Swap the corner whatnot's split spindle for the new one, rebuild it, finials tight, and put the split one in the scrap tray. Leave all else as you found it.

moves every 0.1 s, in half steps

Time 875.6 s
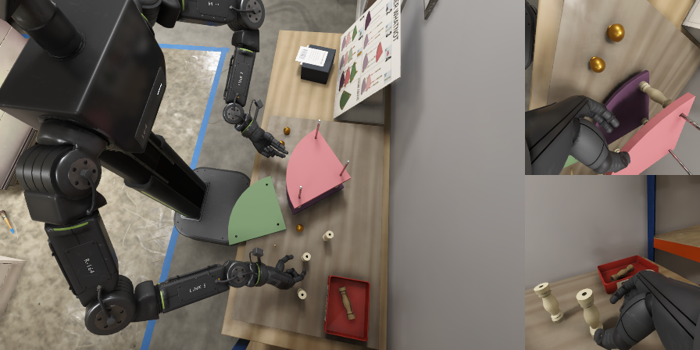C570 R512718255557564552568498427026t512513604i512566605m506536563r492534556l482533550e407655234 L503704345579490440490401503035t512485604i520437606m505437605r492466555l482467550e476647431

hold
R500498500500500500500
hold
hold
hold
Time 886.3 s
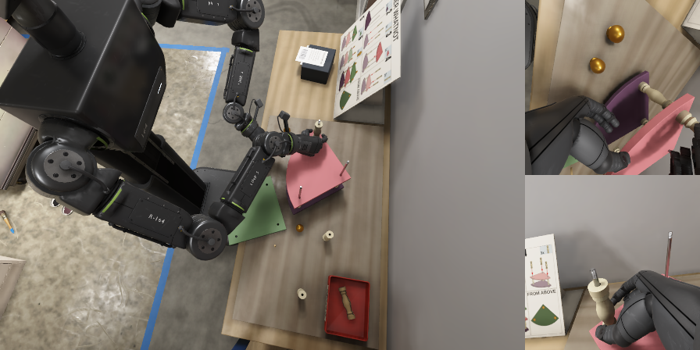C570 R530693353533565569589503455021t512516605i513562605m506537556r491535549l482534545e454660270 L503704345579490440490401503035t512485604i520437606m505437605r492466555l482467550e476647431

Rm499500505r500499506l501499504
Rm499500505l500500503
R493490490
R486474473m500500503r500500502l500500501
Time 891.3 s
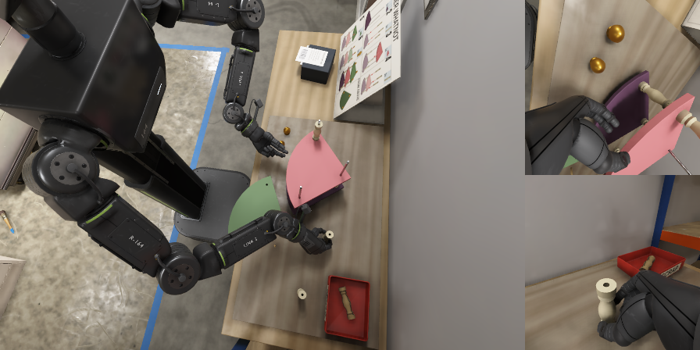C570 R536724276556577530547500412011t513522604i513555605m505537563r492534555l482533550e439661253 L503704345579490440490401503035t512485604i520437606m505437605r492466555l482467550e476647431

Rt500503501i500497501
Rt500503500i500501500
Ri500497499m500500499l500500499
Rt500506498i501492497m500500498r500500498l500500498
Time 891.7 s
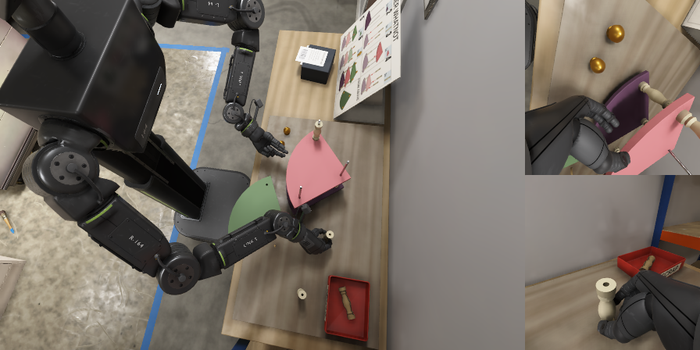C570 R536724276556577530547500412009t513524605i513555605m505537563r491534555l482533550e439661253 L503704345579490440490401503035t512485604i520437606m505437605r492466555l482467550e476647431

Rt501510497i502487496m500500497l501500498
Ri502489497r500500498l501500498
Rt501511497i502489497m500500497r500500498l501501498
Rr500500498
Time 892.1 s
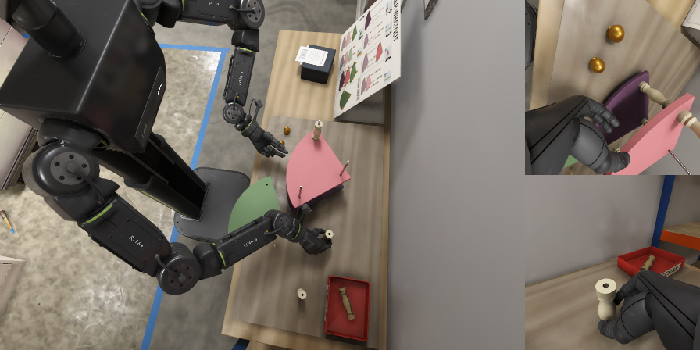C570 R536725276556577530547500412008t513524604i513552605m505537560r492534553l483533548e439661253 L503704345579490440490401503035t512485604i520437606m505437605r492466555l482467550e476647431

Rm500500497r500500498l500500498
Rr500500498l500500498
hold
R498486501t501511497m500500497r500500498l500500498
R499466502e504486484
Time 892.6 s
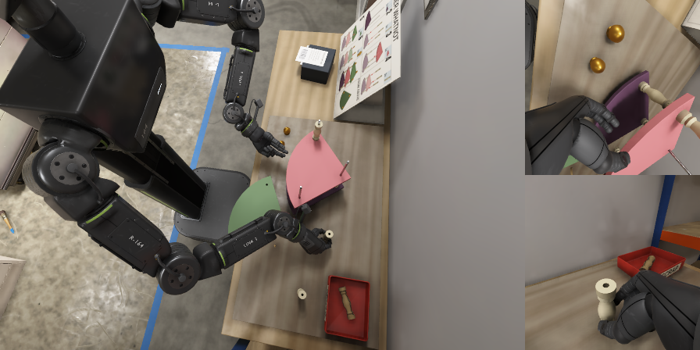C570 R536724276556577530547500412008t513524604i513552605m505537557r492534551l482533545e439661253 L503704345579490440490401503035t512485604i520437606m505437605r492466555l482467550e476647431

R500432508r500500498l500501498e505474472
R503394518500496500500m500501498r500501498e508462460
R504360530500494500500e513454457
R506338538500492500500e518450460
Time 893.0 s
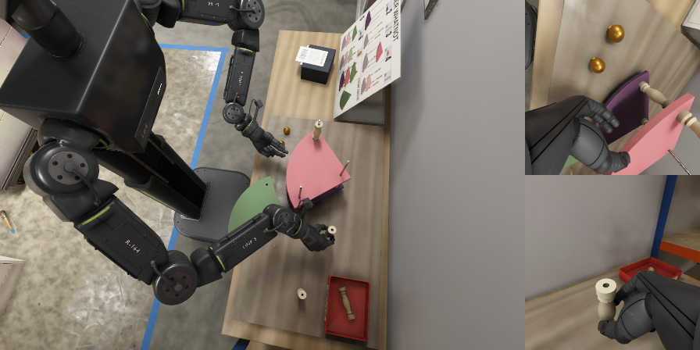C570 R537710279556577531548500412008t513524604i513552605m505538553r492535548l482534543e440656247 L503704345579490440489401503035t512485604i520437606m505437605r492466555l482467550e476647431

R506328544500490500500e526446468
R507326548502490501500r500501499l500501499e533446476
R510336559502490501500e544452494
R515354577501490502500e559462517
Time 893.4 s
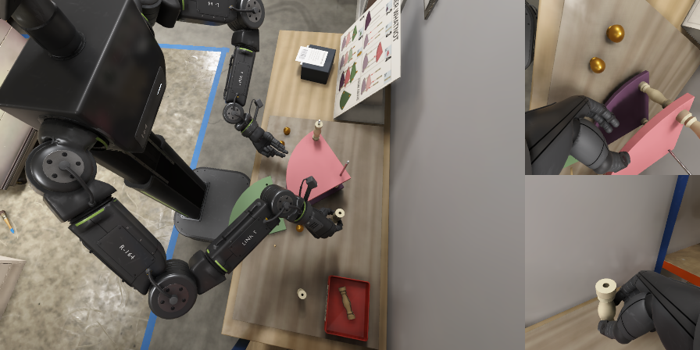C570 R538684286554577534552501415008t513524604i513552605m505538553r492536547l482535543e444648243 L503704345579490440489401503035t512485604i520437606m505437605r492466555l482467550e476647431

R524382601501490502500e573474544
R531412626500490500500e585474567
R534438636500490500500e595452571
R533456632500490500500e594434569
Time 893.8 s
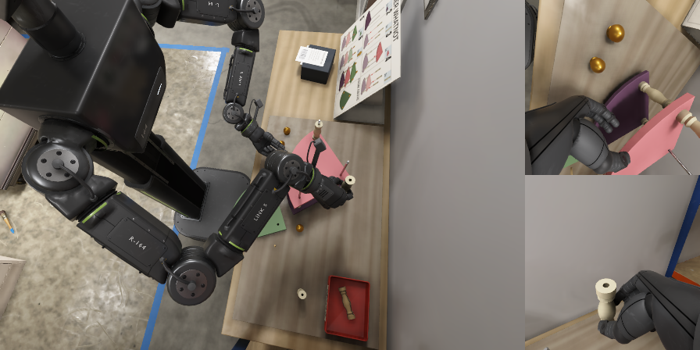C570 R543668304552577537556502417008t513524604i513552605m505538553r492536547l482535542e457643251 L503704345579490440489401503035t512485604i520437606m505437605r492466555l482467550e476647431

R527470611e579434561
R519480582e555450549
R510488551502496499500e534470534
R503492526502498499500
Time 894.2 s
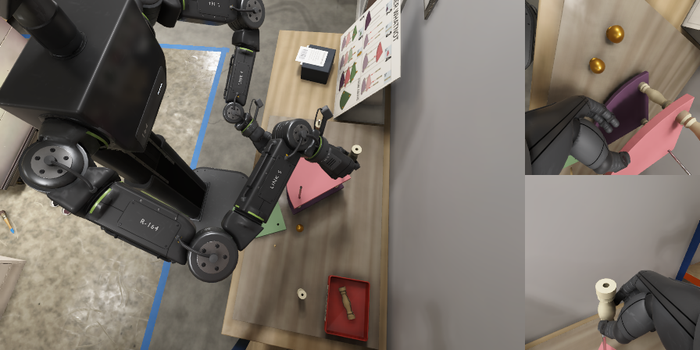C570 R547664319551577538559502419008t513524604i513552605m505538553r492536547l482535542e467634260 L503704346579490440490401503035t512485604i520437606m505437605r492466555l482467550e476647431

hold
hold
hold
hold
Rt502511497
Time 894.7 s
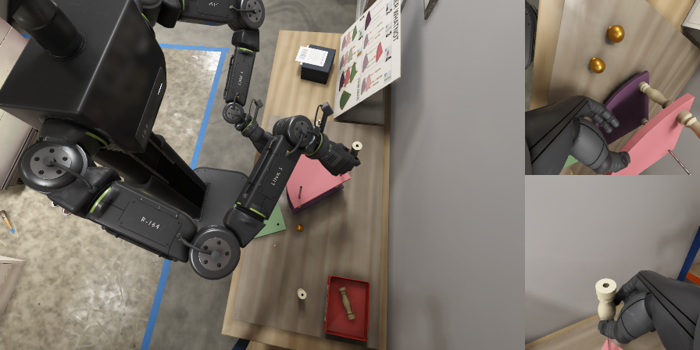C570 R547664321550577539559502419008t513524604i513552605m505538553r492536547l482535542e468634260 L503704345579490440490401503035t512485604i520437606m505437605r492466555l482467550e476647431

hold
hold
R497500497
hold
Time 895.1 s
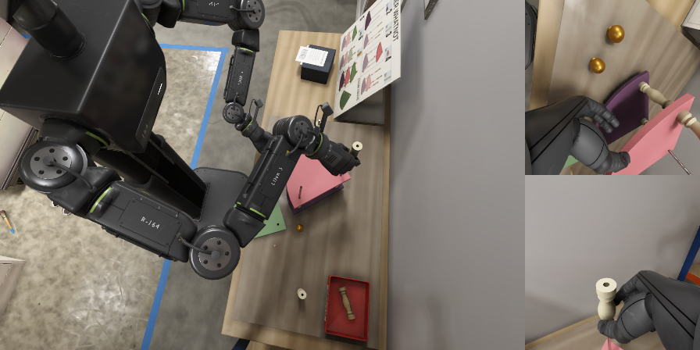C570 R547664321550577539559502419008t513524604i513552605m505538553r492536547l482535542e468634260 L503704345579490440490401503035t512485604i520437606m505437605r492466555l482467550e476647431

hold
hold
R496500499498498501500
R496504499496498501500
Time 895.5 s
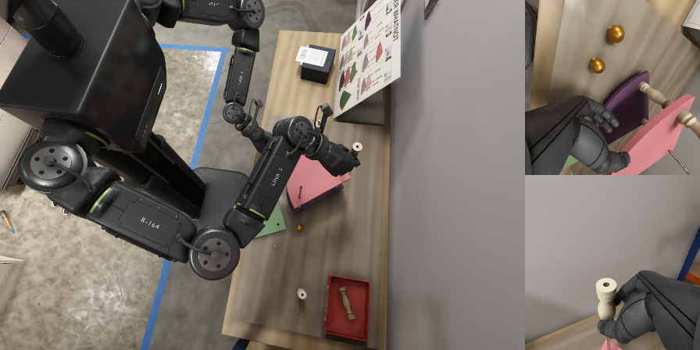C570 R547664320550577539560502420008t513524604i513552605m505538553r492536547l482535542e468634260 L503704345579490440490401503035t512485604i520437606m505437605r492466555l482467550e476647431

R496508499
R496514499498498501500
R496516499
R496514499
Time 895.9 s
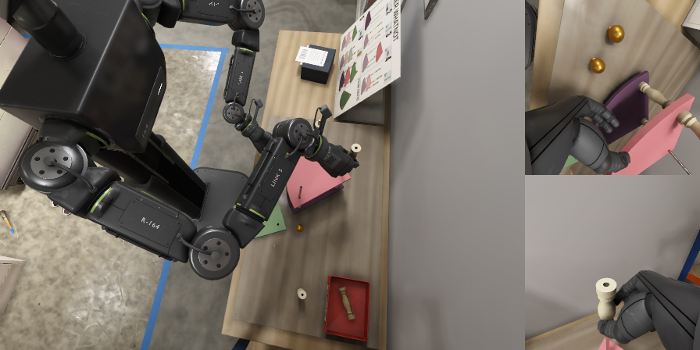C570 R547666320549578538560501420008t513524604i513552605m505538553r492536547l482535542e467635260 L503704345579490440490401503035t512485604i520437606m505437605r492466555l482467550e476647431

R498510499
hold
hold
hold
hold
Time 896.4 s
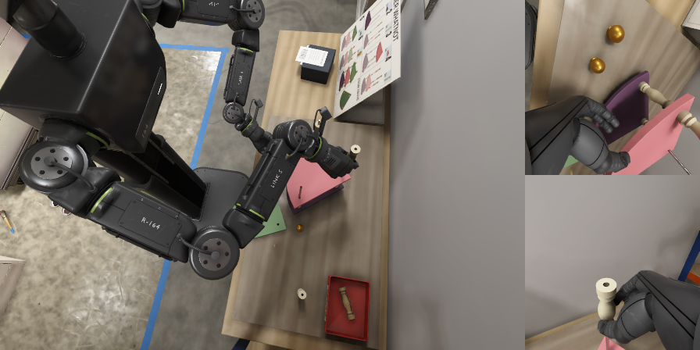C570 R547667320549578539560501420008t513524604i513552605m505538553r492536547l482535542e467635260 L503704345579490440490401503035t512485604i520437606m505437605r492466555l482467550e476647431

R496518501
R496540501
R498564499
R498576499499500498500e489530511
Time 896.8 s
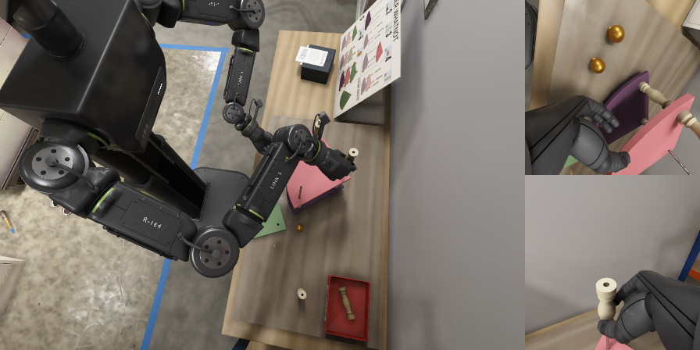C570 R547674320549578539561501420008t513524604i513552605m505538553r492536547l482535542e466638261 L503704345579490440490401503035t512485604i520437606m505437605r492466555l482467550e476647431

R498582499e489530513
R496582499
R496574499
R496562499
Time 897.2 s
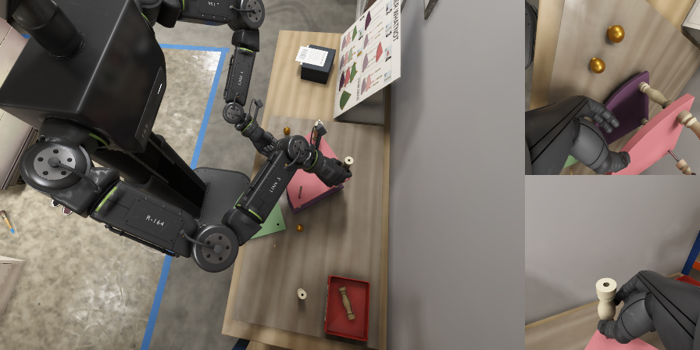C570 R547687320550578538561501420008t513524604i513552605m505538553r492536547l482535542e464643263 L503704345579490440490401503035t512485604i520437606m505437605r492466555l482467550e476647431

R496546499
R498530499t501509498i501492498
R498518499t500503499i500497499
Rt500499500i500501500
